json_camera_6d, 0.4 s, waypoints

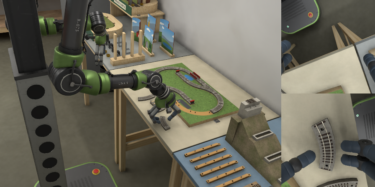R 103 124 1259, -2 83 55, -98 10 -19, 35, tips 0 -27 129, 12 26 131, -12 25 131. L -210 -195 1518, -5 83 56, 8 -55 83, 116, tips 0 67 145, 12 -66 146, -12 -66 146. Base. Camera 1663, 4 -83 -55
{"right": {"position": [0.103, 0.124, 1.259], "rotation": [0.217, 0.545, -0.810, -0.976, 0.104, -0.192], "gripper": 0.035, "thumb": [0.000, -0.027, 0.129], "index": [0.012, 0.026, 0.131], "middle": [-0.012, 0.025, 0.131]}, "left": {"position": [-0.210, -0.195, 1.518], "rotation": [-0.996, -0.080, 0.038, 0.076, -0.554, 0.829], "gripper": 0.116, "thumb": [0.000, 0.067, 0.145], "index": [0.012, -0.066, 0.146], "middle": [-0.012, -0.066, 0.146]}, "base": [0.000, 0.000, 0.000]}

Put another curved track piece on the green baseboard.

{"right": {"position": [0.102, 0.133, 1.265], "rotation": [0.217, 0.545, -0.810, -0.976, 0.104, -0.191], "gripper": 0.035, "thumb": [0.000, -0.026, 0.129], "index": [0.012, 0.026, 0.131], "middle": [-0.012, 0.026, 0.131]}, "left": {"position": [-0.210, -0.195, 1.518], "rotation": [-0.996, -0.080, 0.038, 0.076, -0.554, 0.829], "gripper": 0.116, "thumb": [0.000, 0.067, 0.145], "index": [0.012, -0.066, 0.146], "middle": [-0.012, -0.066, 0.146]}, "base": [0.000, 0.000, 0.000]}
